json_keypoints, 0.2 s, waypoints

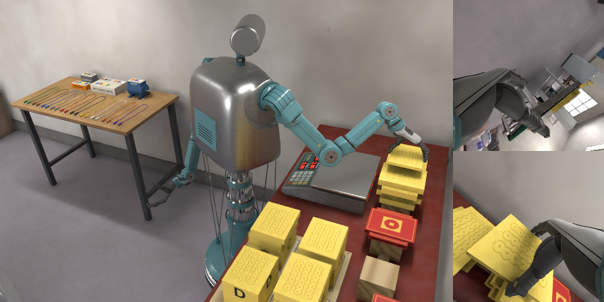R 474 -544 1027, 0 -2 -100, 48 -88 1, 96, tips 15 -22 117, 21 113 120, 4 113 121. L -379 236 740, -92 2 39, 39 1 92, 96, tips 15 12 123, 21 -106 124, 4 -106 125. Base. Camera -810 -1246 1933, 43 72 -54, 83 -55 -7
{"right": {"points": [473.8, -541.7, 1146.9, 445.8, -492.8, 1026.1, 501.2, -594.7, 1027.7], "thumb": [15.0, -22.0, 116.9], "index": [21.2, 113.3, 120.0], "middle": [4.3, 112.9, 121.1]}, "left": {"points": [-268.8, 234.1, 692.6, -356.6, 237.3, 792.9, -402.0, 235.6, 686.1], "thumb": [15.2, 12.0, 123.1], "index": [21.2, -105.7, 124.2], "middle": [4.1, -106.2, 125.3]}, "base": [0.0, 0.0, 0.000]}

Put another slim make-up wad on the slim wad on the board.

{"right": {"points": [421.4, -565.7, 1147.2, 392.8, -516.7, 1026.6, 448.1, -618.6, 1027.8], "thumb": [14.4, -21.2, 117.1], "index": [21.1, 110.3, 121.3], "middle": [4.3, 110.4, 121.7]}, "left": {"points": [-268.9, 234.0, 692.6, -356.6, 237.2, 792.9, -402.0, 235.5, 686.1]}, "base": [0.1, 0.1, 0.000]}
